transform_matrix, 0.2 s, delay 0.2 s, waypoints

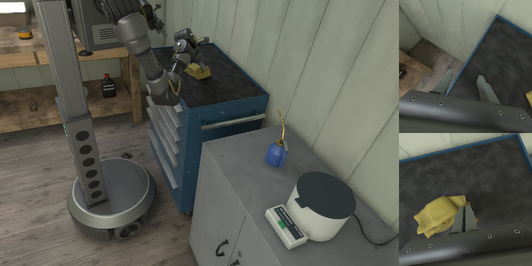R 526 -127 677, 58 -4 -81, -8 -100 -1, 3. L 499 302 699, 57 13 -81, 21 -98 -1, 56. Base. Camera -245 -1199 1343, 46 61 -64, 84 -53 9
right matrix: 0.809 -0.075 0.583 0.526 -0.064 -0.997 -0.040 -0.127 0.585 -0.005 -0.811 0.677; gripper: 0.003
left matrix: 0.791 0.210 0.574 0.499 0.167 -0.978 0.128 0.302 0.588 -0.006 -0.809 0.699; gripper: 0.056
base: 0.000 0.000 0.000

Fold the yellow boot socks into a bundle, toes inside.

right matrix: 0.801 0.012 0.599 0.524 0.006 -1.000 0.012 -0.086 0.599 -0.006 -0.801 0.690; gripper: 0.000
base: 0.001 0.000 0.000
